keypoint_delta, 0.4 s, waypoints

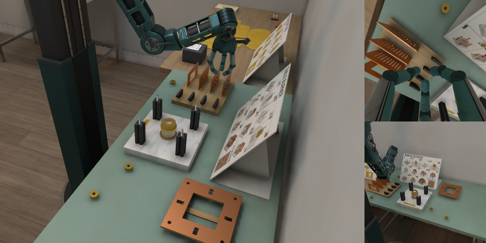R 190 602 1108, 0 100 1, -26 1 -96, 25, tips 0 -21 152, 18 10 153, -18 10 153. Base. Camera 768, 3 62 78, 100 -5 0

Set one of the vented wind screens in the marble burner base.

R544528586483499506517499495i500501500m500500500 B500500500
